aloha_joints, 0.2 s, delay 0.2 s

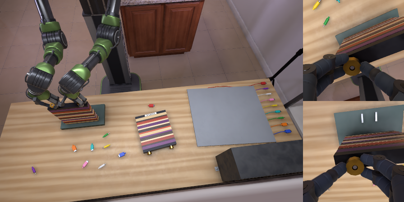R joints -9 31 81 -43 -111 -99, 640 -205 1133, 0 0 -100, -3 100 0, 19, tips 0 -18 144, 12 19 146, -12 17 146. L joints -21 42 62 41 -104 95, 633 -65 1133, 0 0 -100, -44 -90 0, 18, tips 0 18 144, 12 -16 145, -12 -18 146. Torso joints 824. Base. Camera 1074 296 1923, -47 3 -88, 7 100 0
[-0.364, 0.732, 1.084, 0.723, -1.814, 1.662, 0.14, 0.000, 0.018, 0.144, 0.012, -0.016, 0.145, -0.012, -0.018, 0.146, -0.157, 0.549, 1.406, -0.751, -1.940, -1.729, 0.15, 0.000, -0.018, 0.144, 0.012, 0.019, 0.146, -0.012, 0.017, 0.146, 0.824, 0.000, 0.000, 0.000]

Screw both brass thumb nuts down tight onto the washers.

[-0.365, 0.657, 1.217, 0.677, -1.647, 1.954, 0.17, 0.000, 0.019, 0.144, 0.012, -0.017, 0.145, -0.012, -0.020, 0.146, -0.155, 0.486, 1.511, -0.692, -1.765, -1.998, 0.19, 0.000, -0.020, 0.144, 0.012, 0.021, 0.146, -0.012, 0.020, 0.146, 0.824, 0.000, 0.000, 0.000]
